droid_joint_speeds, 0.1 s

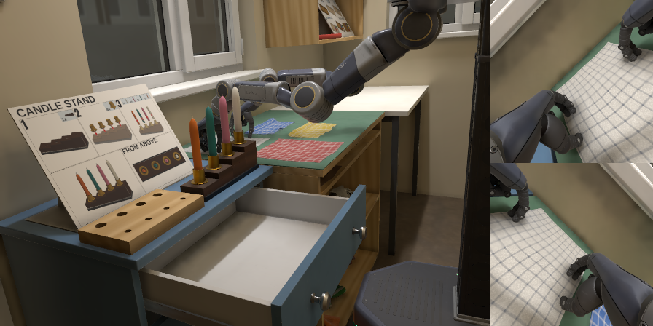R joints 5 58 -45 44 24 -58 23, 707 -78 776, 0 0 -100, 99 10 0, 40, tips 15 19 125, 24 74 125, 6 74 125, -10 40 66, -21 39 60. L joints 7 58 -34 39 27 -55 3, 725 126 777, 1 0 -100, -98 21 -1, 40, tips 15 -19 124, 24 -74 125, 6 -75 125, -10 -40 66, -21 -39 59. Torso joints 505. Base. Camera 16 1287 1121, 43 -85 -29, -90 -43 -8

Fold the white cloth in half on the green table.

[-0.03, 0.03, 0.01, -0.10, 0.02, 0.05, -0.03, 0.58, 0.000, 0.000, 0.000, 0.000, 0.000, 0.000, 0.000, 0.000, 0.000, 0.000, 0.000, 0.000, 0.000, 0.000, 0.000, -0.01, 0.01, 0.00, -0.05, 0.01, 0.03, -0.01, 0.58, 0.000, 0.000, 0.000, 0.000, 0.000, 0.000, 0.000, 0.000, 0.000, 0.000, 0.000, 0.000, 0.000, 0.000, 0.000, 0.000, 0.000, 0.000, 0.00]
